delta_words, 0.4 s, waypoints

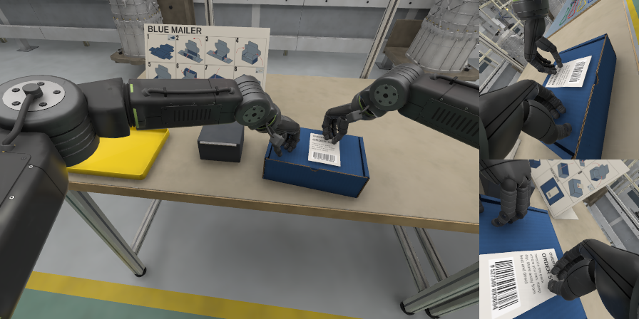R 243 379 463, 3 100 -5, -41 6 91, 9, tips 13 29 104, 18 51 106, 3 51 105, -11 51 102, -23 52 92. L 113 383 420, 6 100 4, -83 7 -56, 17, tips 13 -25 104, 18 -54 105, 3 -54 105, -10 -54 102, -23 -56 91. Base. Head 0 45. Camera 471, 0 70 71, 100 0 0

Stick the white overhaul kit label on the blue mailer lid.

R left 7 down 10 near 23 tipnear 1 open 7t500500500i501510502m500504502r500500500l500500500 L right 1 down 6 away 2 tipaway 0 open 1t499501501i500501500l500500500 B500500500
